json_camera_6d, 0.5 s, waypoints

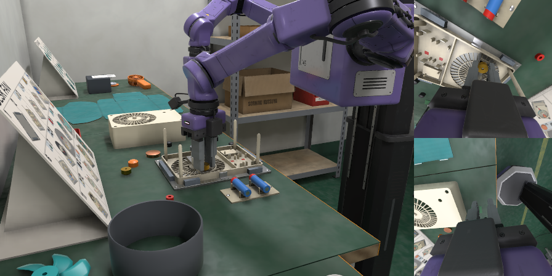R -25 -148 1192, 1 95 33, 91 -14 40, 22. L -6 58 840, 1 95 32, -76 22 -62, 24. Base. Camera 1163, -1 -95 -32
{"right": {"position": [-0.025, -0.148, 1.192], "rotation": [-0.421, -0.293, 0.858, 0.907, -0.144, 0.396], "gripper": 0.022}, "left": {"position": [-0.006, 0.058, 0.840], "rotation": [0.655, 0.239, -0.717, -0.756, 0.218, -0.617], "gripper": 0.024}, "base": [0.000, 0.000, 0.000]}

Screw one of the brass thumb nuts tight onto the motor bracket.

{"right": {"position": [-0.024, -0.148, 1.191], "rotation": [-0.421, -0.288, 0.860, 0.907, -0.142, 0.397], "gripper": 0.022}, "left": {"position": [-0.006, 0.057, 0.840], "rotation": [0.657, 0.239, -0.715, -0.754, 0.222, -0.619], "gripper": 0.039}, "base": [0.000, 0.000, 0.000]}
